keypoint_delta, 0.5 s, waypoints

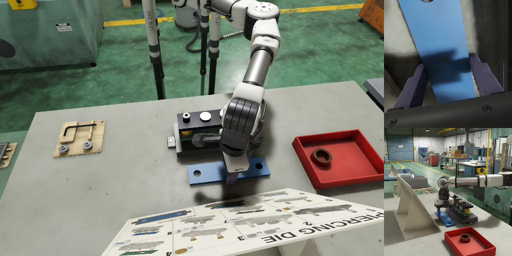R 97 554 290, 1 100 0, -13 0 99, 56. Base. Camera 568, 0 78 62, 100 1 0

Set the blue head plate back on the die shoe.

R496414519499500510501501490 B500500500
